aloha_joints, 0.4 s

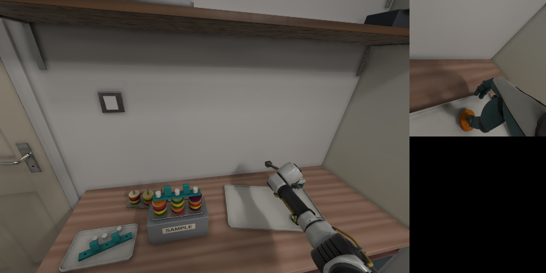R joints 20 54 63 11 -67 66, 409 -754 34, 3 -13 -99, 19 -97 13, 46, tips 15 17 125, 24 78 125, 7 78 125, -10 40 66, -22 39 60. Torso joints 292. Base. Camera 109 -54 622, 76 -48 -44, -52 -86 4
[0.353, 0.939, 1.095, 0.186, -1.164, 1.157, 0.48, 0.015, 0.017, 0.125, 0.024, 0.078, 0.125, 0.007, 0.078, 0.125, -0.010, 0.040, 0.066, -0.022, 0.039, 0.060, 0.292, 0.000, 0.000, 0.000]

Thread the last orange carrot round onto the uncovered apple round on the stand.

[0.329, 0.986, 1.190, 0.342, -1.293, 1.138, 0.50, 0.015, 0.015, 0.125, 0.024, 0.079, 0.125, 0.006, 0.078, 0.125, -0.010, 0.040, 0.066, -0.021, 0.039, 0.059, 0.292, 0.000, 0.000, 0.000]
